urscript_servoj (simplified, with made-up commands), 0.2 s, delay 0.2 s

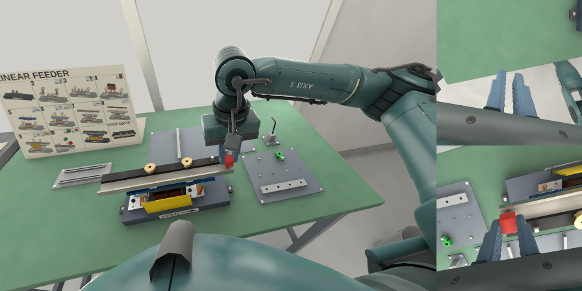R joints 90 34 -81 117 -85 99 -97, 369 -92 175, 0 -1 -100, -1 100 -1, 21. L joints 125 88 -104 117 101 -108 5, 330 412 235, 0 0 -100, -43 -90 0, 11. Torso joints 378. Base. Head -11 45. Camera 109 -16 488, 69 -14 -71, -19 -98 0
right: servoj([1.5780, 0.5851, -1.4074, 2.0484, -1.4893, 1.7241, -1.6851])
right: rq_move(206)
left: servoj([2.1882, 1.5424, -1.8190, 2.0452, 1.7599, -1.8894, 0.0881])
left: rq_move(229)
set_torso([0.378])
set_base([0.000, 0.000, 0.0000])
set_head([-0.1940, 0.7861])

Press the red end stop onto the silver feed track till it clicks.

right: servoj([1.5620, 0.5857, -1.4183, 2.0532, -1.5095, 1.7129, -1.6840])
right: rq_move(231)
set_base([0.000, 0.000, -0.0001])
